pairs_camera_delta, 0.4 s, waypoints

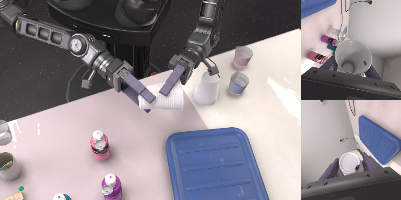R -5 8 916, 74 65 -17, -7 33 94, 77. L 37 -7 922, -53 75 -39, 6 -42 -90, 76. Camera 1753, 4 -58 -81

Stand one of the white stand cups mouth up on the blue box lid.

R: position x=-3 y=-5 z=+1 rotation rx=+0.1 ry=+0.0 rz=+0.0 grip=+9 | L: position x=+1 y=+0 z=+0 grip=-2
